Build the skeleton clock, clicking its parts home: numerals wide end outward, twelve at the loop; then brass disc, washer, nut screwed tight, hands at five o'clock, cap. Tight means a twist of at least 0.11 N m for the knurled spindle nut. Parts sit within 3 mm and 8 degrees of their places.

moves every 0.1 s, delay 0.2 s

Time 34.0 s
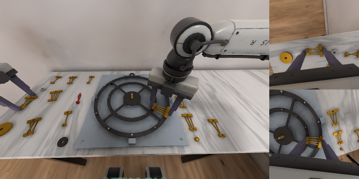C546 R526582301500600501587500451067e600514287 L368590315500600501498499600067e363529241 E500546

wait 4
L500501502
L500501503
hold
hold
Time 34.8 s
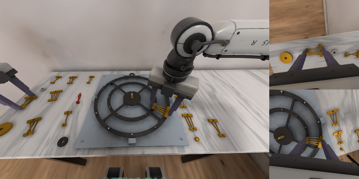C546 R526582301500600501587501451067e600514287 L368590316500600501498499600067e363529241 E500546

hold
R501510500
R501506500
R500502500
R500499500
R500498500
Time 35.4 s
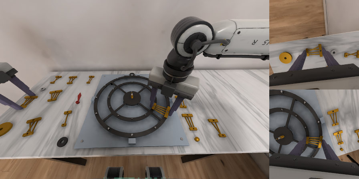C546 R526582300500600501587501451067e600514287 L368589316500600501498499600067e363528241 E500546

L500501500
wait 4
L500501499
L500501498
hold
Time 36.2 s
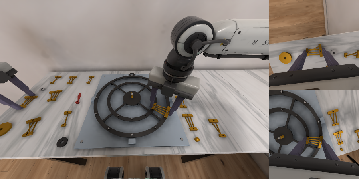C546 R526582300500600501587500451067e600514287 L368589316500600501498499600067e363529240 E500546

hold
hold
R500500500500500500500
hold
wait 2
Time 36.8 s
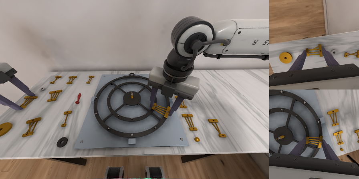C546 R526582300500600501587501451067e600514287 L368589315500600501498499600067e362529240 E500546

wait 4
R500500500500500500510
hold
hold
hold
R500498500 L500500500
R502491500499502500500 L501495500
R504485501499505500505 L504485501
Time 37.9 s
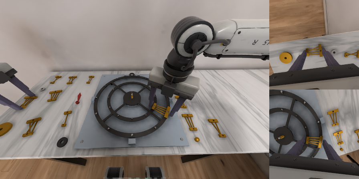C546 R526582300500600501587501451077e600514287 L368589315500600501498499600067e363529240 E500546

R509482504500510500500 L514470504
R514483507500514500500 L527463508
R517490509500518500500 L542471512
R518497509500520499500 L552484515
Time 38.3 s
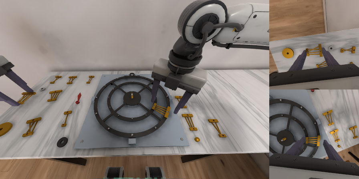C546 R530574302500600500579500439082e603511284 L374578317500600501498499600067e364525243 E500546

R518500509500520500500 L556494516e514479527
R518501509500520500500 L557499516e516479527
R519501510500520500500 L558500516500500499500e519481529
R518500510500520500500 L557501516
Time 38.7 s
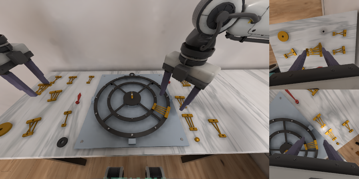C546 R538574306500600500557500418082e608512280 L398574324499600500498500600067e370516255 E500546

R518500509500519499500 L557500516
R518500509500519499500 L557500516
R518500509500520500500 L557500516
R518502509500520500500 L557500516e535487530
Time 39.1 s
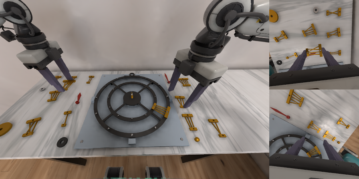C546 R546574310500600500530500404082e612513276 L424574331499600499498501600067e381509270 E500546

R518507509500519500500 L557500516
R516513509500517500500 L557500517
R512518506500513500500 L557501517
R507518503501508499500e504503497 L557501516
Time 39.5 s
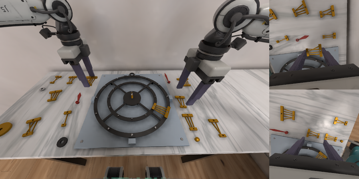C546 R553577314499600499501499400082e616515273 L449574338499600499498501600067e398505283 E500546

R503513501 L557502516
R501506501 L556504516
R500503500 L556507516e553506516
L553508515e553508512
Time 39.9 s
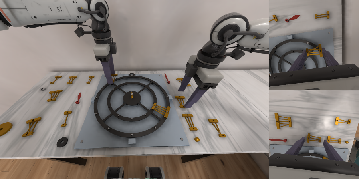C546 R556583315500600500493500400082e617517272 L475575345500600499498501600067e421506294 E500546

L542508512
L530507509
L515504506
L504502502
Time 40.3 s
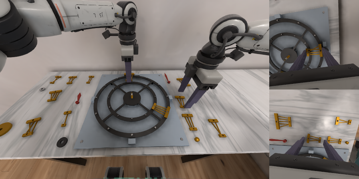C546 R555583315500600500494500400082e617517272 L494579350500600499498501600067e441510298 E500546

hold
hold
hold
L500500500
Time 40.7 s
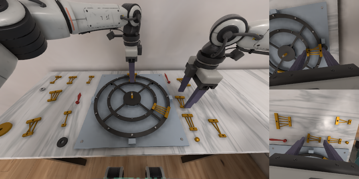C546 R555583315500600500494500400082e617517272 L495579350500600500498500600067e442511298 E500546

hold
hold
L500499501
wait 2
R500501500
R500504500 L500501500
R500508500 L499502500
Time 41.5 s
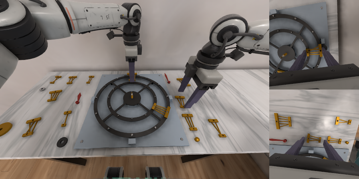C546 R555583315500600500494500400082e617517272 L495579351500600500498500600067e442511298 E500546

R500511500 L499504500
R500513500 L499506500
R500511500 L500507500
R500507500 L500507500
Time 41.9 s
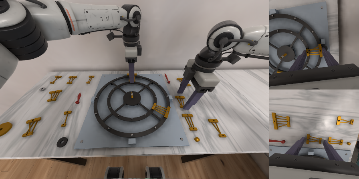C546 R555587315500600500494500400082e617518272 L495580351500600500498500600067e442511298 E500546

R500504500 L500504500
hold
hold
hold
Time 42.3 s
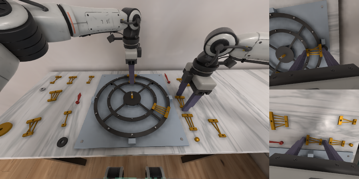C546 R555590315500600500494500400082e617519273 L495582351500600500498500600067e441512298 E500546

R500500500499501500475 L500509500
L500515499
R500501501500500500500 L500520499
L500523499
hold
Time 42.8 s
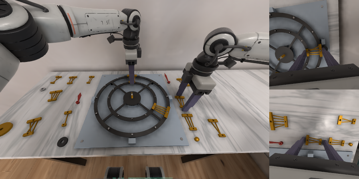C546 R555589315500600500493500400081e617520273 L495582351500600501498499600067e441512299 E500546

L500523499
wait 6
R500501503
R500501504
hold
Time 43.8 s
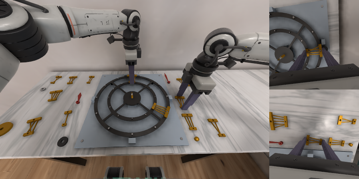C546 R555590315500600500493500400067e617520274 L495582352501600501498499600067e441513299 E500546

R500502502
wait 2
L500517499
L500510499
L500504499
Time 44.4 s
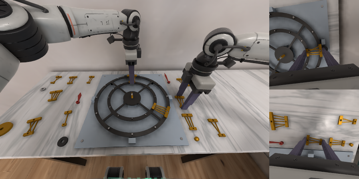C546 R555589316500600500493500400067e617520274 L495582352501600501498499600067e441512299 E500546

L500500499
L500498499
hold
hold
